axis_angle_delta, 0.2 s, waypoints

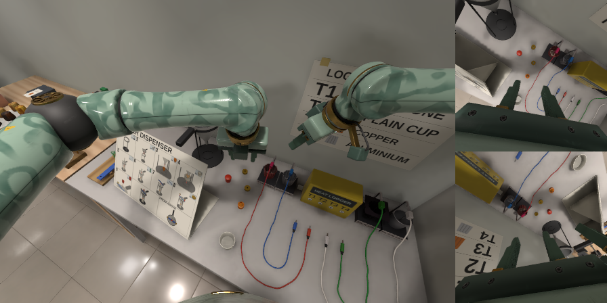R 458 -200 1196, 37 21 -91, -49 87 0, 46. L 440 -45 1157, 29 -9 -95, -18 -98 4, 44. Base. Head 0 47. Camera 104 -1 1538, 68 0 -73, -1 -100 0

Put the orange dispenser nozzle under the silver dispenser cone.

right position: 0.0 0.0 0.0
left position: -0.1 -1.3 -4.8; rotation: 0.01 0.22 0.97 3.3
base: 0.0 0.0 0.0
